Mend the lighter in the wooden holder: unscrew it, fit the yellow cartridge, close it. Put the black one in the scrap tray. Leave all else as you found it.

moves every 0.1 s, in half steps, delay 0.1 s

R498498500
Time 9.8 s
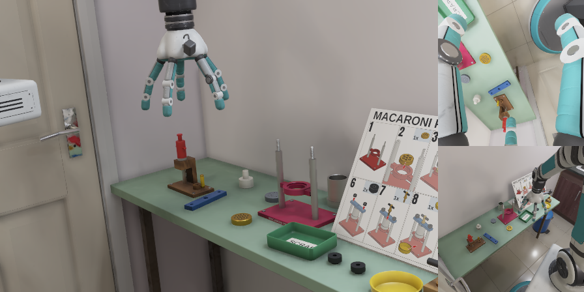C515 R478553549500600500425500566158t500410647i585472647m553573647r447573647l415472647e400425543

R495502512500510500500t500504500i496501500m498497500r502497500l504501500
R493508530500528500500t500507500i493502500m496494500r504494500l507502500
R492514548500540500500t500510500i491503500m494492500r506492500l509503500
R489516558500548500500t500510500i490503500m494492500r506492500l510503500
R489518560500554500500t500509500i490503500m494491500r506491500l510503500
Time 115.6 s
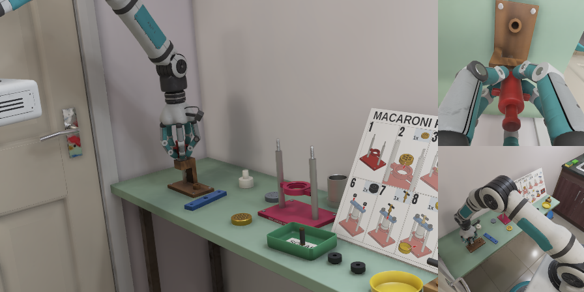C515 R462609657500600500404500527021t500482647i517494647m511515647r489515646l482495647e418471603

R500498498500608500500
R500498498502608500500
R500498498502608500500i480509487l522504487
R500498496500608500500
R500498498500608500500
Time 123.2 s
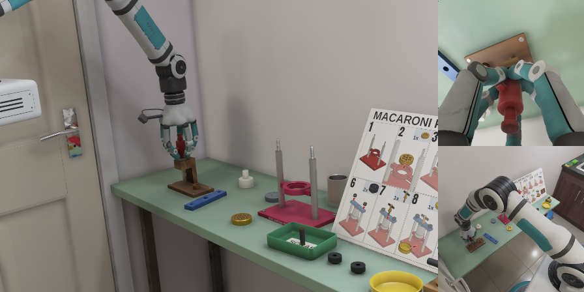C515 R462609657501600499563500577021t500482647i513489645m516509645r495519646l480500646e417471603

R502498496500486502500t500504498i498504498m495499498r500494498l505498498
R504498496502474502500t500499500i501500500m500501500r499500500l500499500
R504498494502480502500r499500500l499498501
Rm499501500r499500500
Rt500500499i500501499m499501499r499500499l498498500
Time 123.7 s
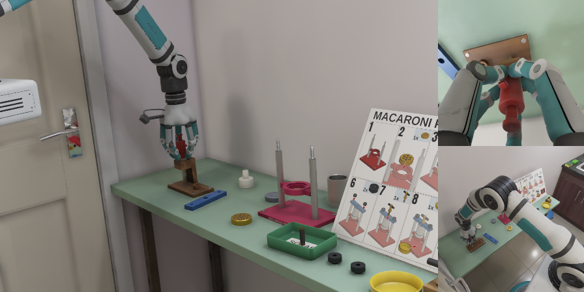C515 R462609656500600500552500585025t500480647i515487645m518510646r495521646l479500646e418471603

Rt500497499i502500499m500503499r497502499l496498499
R502496496t500492499i508501500m501508500r492504500l493495500
R502494498t500489500i514500501m504513501r487506501l491493501
R500490498t500489500i516502501m505517501r488506501l490492501
R498486498t500489501i515500502m503515501r490507501l489493501
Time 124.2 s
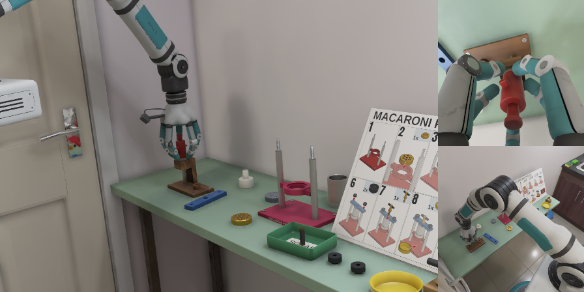C515 R462609656499600500552500585040t500472646i524488645m520519646r486525646l472494646e418471602

R500482498t500489500i513499501m503512500r492507500l489494500
R500478496t500489500i511498500m504509500r493508500l489495500
R500472496t500489500i511497500m506509500r493509500l489495500
R500466498t500489500i511497500m506509500r493510500l488496500
R500458498t500490500i510497500m506508500r493509500l490496500
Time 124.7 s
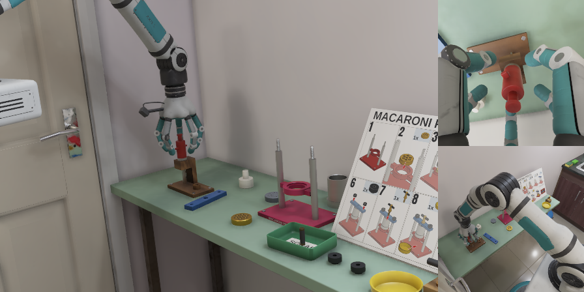C515 R462603656499600500552500585073t500455647i542486646m527536646r474536647l456486647e417468601

R500452498t500494500l494498500
R500438498l498499500
R500430496r499501500
R500430496
R500440496
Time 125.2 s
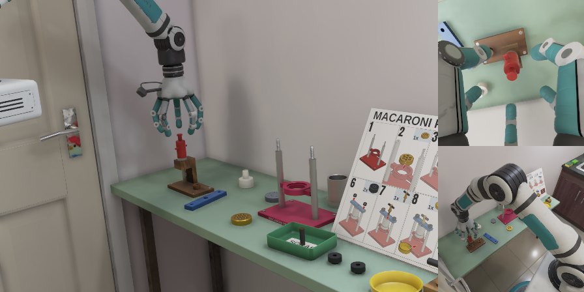C515 R462588656500600500552500585089t500447647i550484646m531542646r469543647l449483647e414459597

R500454498
R500468498
R500482498
hold
hold
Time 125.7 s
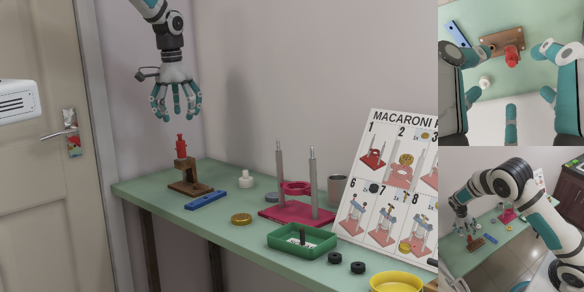C515 R462579656500600500552500585089t500447647i550484646m531542646r469543647l449483647e411453594

hold
hold
hold
hold
hold
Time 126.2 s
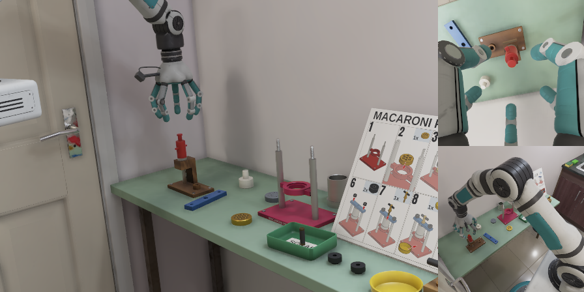C515 R462579656499600500552500585089t500447647i550484646m531542646r469543647l449483647e411453594

hold
hold
hold
hold
hold
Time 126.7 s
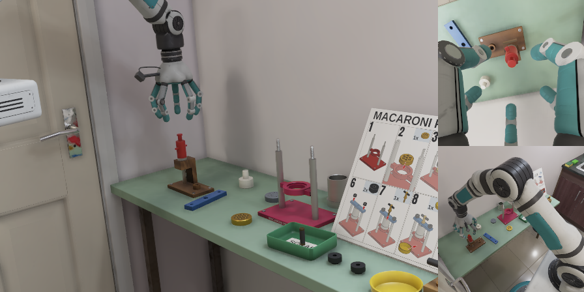C515 R462579656499600500552500585089t500447647i550484646m531542646r469543647l449483647e411453594

done
